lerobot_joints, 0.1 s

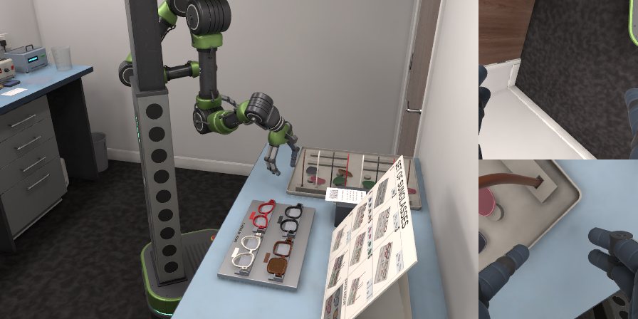R joints 75 -10 129 46 -106 104, 246 -505 974, 10 -12 -99, -95 -30 -6, 57, tips 0 -37 146, 12 37 147, -12 37 146. L joints -3 -46 143 0 -104 -12, 234 193 919, 51 -16 -84, -82 20 -54, 126, tips 0 75 145, 12 -74 147, -12 -74 147. Torso joints 689. Base. Camera -292 -1709 1652, 27 85 -44, 95 -31 -2
{"right_j1.pos": 74.6, "right_j2.pos": -9.8, "right_j3.pos": 129.2, "right_j4.pos": 46.1, "right_j5.pos": -106.5, "right_j6.pos": 103.9, "right_grip.pos": 45, "right_thumb_x.pos": 0.0, "right_thumb_y.pos": -37.2, "right_thumb_z.pos": 145.7, "right_index_x.pos": 11.5, "right_index_y.pos": 36.5, "right_index_z.pos": 146.5, "right_middle_x.pos": -11.5, "right_middle_y.pos": 36.5, "right_middle_z.pos": 146.4, "left_j1.pos": -3.3, "left_j2.pos": -46.4, "left_j3.pos": 142.7, "left_j4.pos": 0.3, "left_j5.pos": -104.1, "left_j6.pos": -11.6, "left_grip.pos": 100, "left_thumb_x.pos": 0.0, "left_thumb_y.pos": 75.2, "left_thumb_z.pos": 145.4, "left_index_x.pos": 11.5, "left_index_y.pos": -74.1, "left_index_z.pos": 146.5, "left_middle_x.pos": -11.5, "left_middle_y.pos": -74.1, "left_middle_z.pos": 146.5, "t1.pos": 689.3, "forward.pos": 0.0, "left.pos": 0.0, "turn_left.pos": 0.0}

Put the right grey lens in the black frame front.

{"right_j1.pos": 57.9, "right_j2.pos": -7.3, "right_j3.pos": 126.3, "right_j4.pos": 43.4, "right_j5.pos": -105.0, "right_j6.pos": 110.2, "right_grip.pos": 45, "right_thumb_x.pos": 0.0, "right_thumb_y.pos": -37.0, "right_thumb_z.pos": 145.7, "right_index_x.pos": 11.5, "right_index_y.pos": 36.4, "right_index_z.pos": 146.6, "right_middle_x.pos": -11.5, "right_middle_y.pos": 36.6, "right_middle_z.pos": 146.4, "left_j1.pos": -3.3, "left_j2.pos": -46.4, "left_j3.pos": 142.7, "left_j4.pos": 0.4, "left_j5.pos": -104.2, "left_j6.pos": -11.6, "left_grip.pos": 100, "left_thumb_x.pos": 0.0, "left_thumb_y.pos": 75.2, "left_thumb_z.pos": 145.4, "left_index_x.pos": 11.5, "left_index_y.pos": -74.1, "left_index_z.pos": 146.5, "left_middle_x.pos": -11.5, "left_middle_y.pos": -74.1, "left_middle_z.pos": 146.5, "t1.pos": 689.3, "forward.pos": 0.1, "left.pos": 0.0, "turn_left.pos": 0.0}
